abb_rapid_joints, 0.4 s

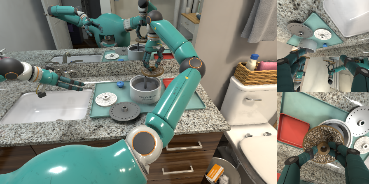R joints 148 87 -90 70 -74 114 93, 530 -433 182, -1 -1 -100, -22 98 -1, 25, tips 0 -21 145, 12 21 147, -12 21 147. L joints 149 72 -85 120 -80 43 125, 486 -33 189, 38 -69 -62, 83 54 -9, 92, tips 0 55 146, 12 -54 147, -12 -54 147. Torso joints 316. Base. Camera -184 -130 581, 77 -24 -59, -30 -95 -1
T_ROB_R: MoveAbsJ [147.7,87.5,-90.4,70.4,-74.2,114.1,93.3], vmax, fine, tool0;
T_ROB_R: g_MoveTo 24.9;
T_ROB_R: Set_thumb [0.0,-20.9,145.0];
T_ROB_R: Set_index [11.5,21.4,146.6];
T_ROB_R: Set_middle [-11.5,20.8,146.5];
T_ROB_L: MoveAbsJ [148.7,72.3,-84.7,120.5,-79.7,42.7,124.5], vmax, fine, tool0;
T_ROB_L: g_MoveTo 92.1;
T_ROB_L: Set_thumb [0.0,55.2,145.9];
T_ROB_L: Set_index [11.5,-53.8,146.6];
T_ROB_L: Set_middle [-11.5,-54.1,146.9];
Set_torso [315.5];
Set_base [0.0,0.0,0.0];

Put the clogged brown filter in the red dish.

T_ROB_R: MoveAbsJ [143.0,89.5,-90.8,58.2,-80.1,112.3,76.8], vmax, fine, tool0;
T_ROB_R: g_MoveTo 10.1;
T_ROB_R: Set_thumb [0.0,-8.2,140.1];
T_ROB_R: Set_index [11.5,10.3,143.4];
T_ROB_R: Set_middle [-11.5,10.9,143.5];
T_ROB_L: g_MoveTo 91.8;
T_ROB_L: Set_thumb [0.0,55.4,146.0];
T_ROB_L: Set_index [11.5,-53.4,146.6];
T_ROB_L: Set_middle [-11.5,-54.4,146.9];
